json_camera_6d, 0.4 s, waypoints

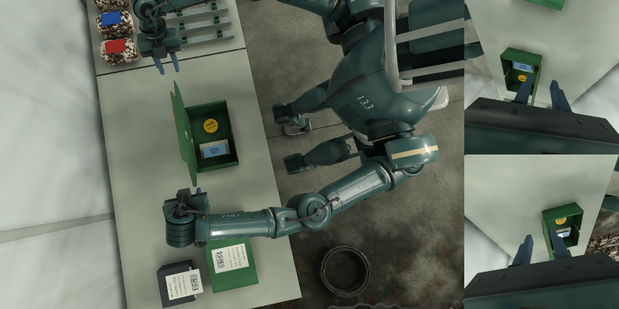R -196 -268 815, 8 47 88, 98 -19 1, 36. L -119 114 760, -4 -22 98, -98 20 0, 36. Base. Camera 1822, 0 -14 -99
{"right": {"position": [-0.196, -0.268, 0.815], "rotation": [-0.168, -0.864, 0.474, 0.983, -0.185, 0.010], "gripper": 0.036}, "left": {"position": [-0.119, 0.114, 0.760], "rotation": [0.192, 0.956, 0.222, -0.980, 0.197, -0.001], "gripper": 0.036}, "base": [0.000, 0.000, 0.000]}

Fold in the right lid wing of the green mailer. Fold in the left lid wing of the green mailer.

{"right": {"position": [-0.190, -0.248, 0.852], "rotation": [-0.168, -0.863, 0.476, 0.981, -0.192, -0.001], "gripper": 0.036}, "left": {"position": [-0.120, 0.104, 0.801], "rotation": [0.207, 0.953, 0.220, -0.977, 0.212, 0.000], "gripper": 0.036}, "base": [0.000, 0.000, 0.000]}
